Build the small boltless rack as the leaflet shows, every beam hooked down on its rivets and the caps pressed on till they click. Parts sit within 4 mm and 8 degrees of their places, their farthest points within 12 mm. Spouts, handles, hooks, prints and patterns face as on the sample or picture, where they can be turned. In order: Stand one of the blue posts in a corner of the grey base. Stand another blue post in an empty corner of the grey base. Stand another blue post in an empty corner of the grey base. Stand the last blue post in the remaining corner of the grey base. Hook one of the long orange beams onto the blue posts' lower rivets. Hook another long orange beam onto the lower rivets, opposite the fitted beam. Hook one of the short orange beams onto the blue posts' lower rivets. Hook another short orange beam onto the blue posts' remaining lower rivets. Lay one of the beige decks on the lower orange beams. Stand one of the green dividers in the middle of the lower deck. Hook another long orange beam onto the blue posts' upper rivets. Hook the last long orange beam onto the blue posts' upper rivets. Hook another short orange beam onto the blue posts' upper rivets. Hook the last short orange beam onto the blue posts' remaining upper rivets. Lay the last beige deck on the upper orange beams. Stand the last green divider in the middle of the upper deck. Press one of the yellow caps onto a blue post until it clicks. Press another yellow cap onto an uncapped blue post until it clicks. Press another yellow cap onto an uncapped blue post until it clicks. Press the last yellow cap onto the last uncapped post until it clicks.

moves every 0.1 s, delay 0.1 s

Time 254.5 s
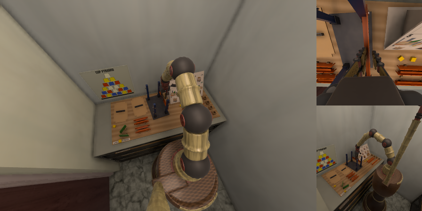C558 R515728418499600499594501533020e528579348

R501492498
R501486499
R503475499500499501500
R507468498500496500500
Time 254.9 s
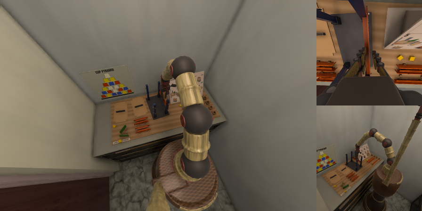C558 R515724418499600499594501533020e528578347

R518469495500491500500
R529477492500486500500
R537488491500483500500
R539497491500482500500
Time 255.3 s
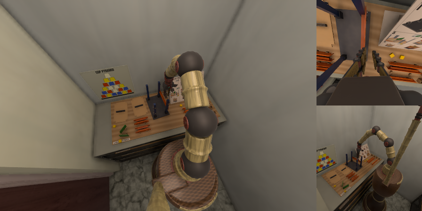C558 R523713416499600500588501547020e532570343

R538504490499482500500
R537507491500482499500
R537509490500481499500
R538510489500481499500
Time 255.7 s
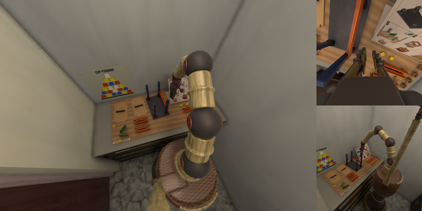C558 R539716412499600499573501569020e540568341

R538512490500481500500
R537514490500482500500
R537515490501482499500
R537515490501482499500
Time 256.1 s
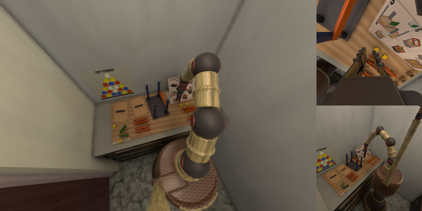C558 R554722409499600499552502586020e548570342

R537515489500481499500
R537516490500481499500
R536516490500481499500
R536515490501482500500
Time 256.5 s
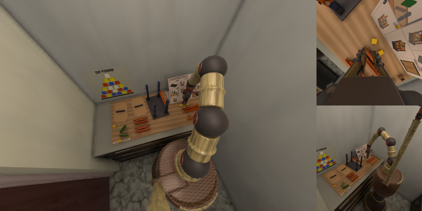C558 R572730405499600499523501597020e560576344

R536515490501482500500
R537515490500482499500
R537515490500481499500
R535515490500482499500
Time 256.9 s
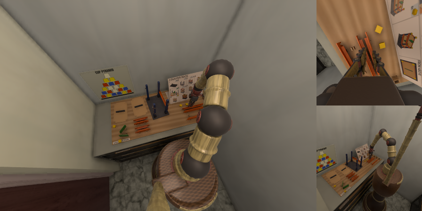C558 R585736402499600499500501600020e567579344

R531513491501484499500
R526511492501487499500
R519507494500490499500
R512503496500494499500
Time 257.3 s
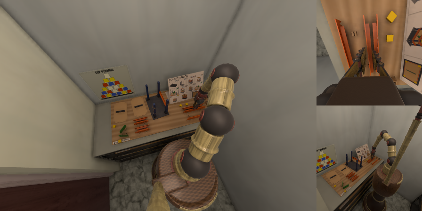C558 R598742398499600500479500598020e575585344

R505500498500497499500
hold
hold
hold
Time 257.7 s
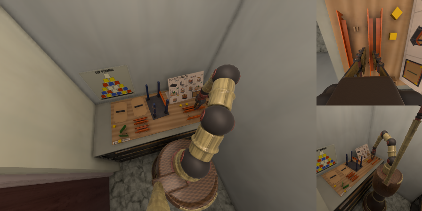C558 R600743398500600499474501597020e577586344

hold
hold
R498498499
hold
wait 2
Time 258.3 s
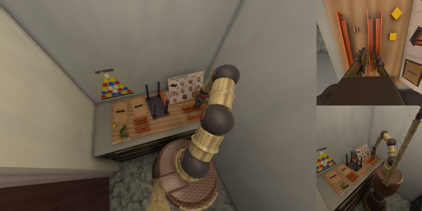C558 R600743398500600499475501597020e577586344

R499502499
R499506499501500500500
R498510499
R499511499501500501480
R499510498
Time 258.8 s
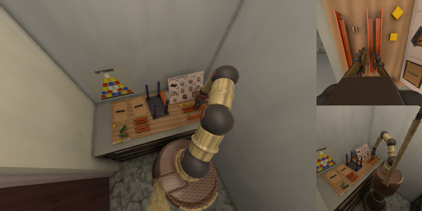C558 R599746398500600500475500597020e578589346

R500507498500500500500
R500502499
hold
R499498499
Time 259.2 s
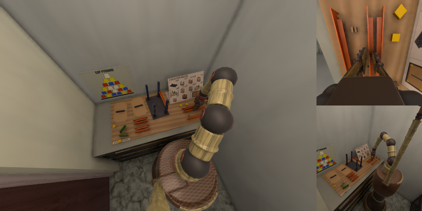C558 R599750398499600500475500597014e578591346

hold
hold
hold
R499492499
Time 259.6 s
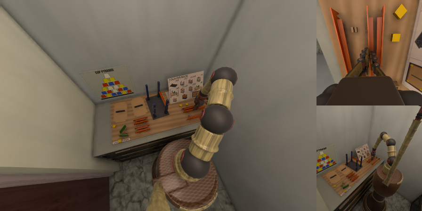C558 R599750398499600500475500597003e578591346

R499484499
R499472499
R498461498
R496451495500501500500
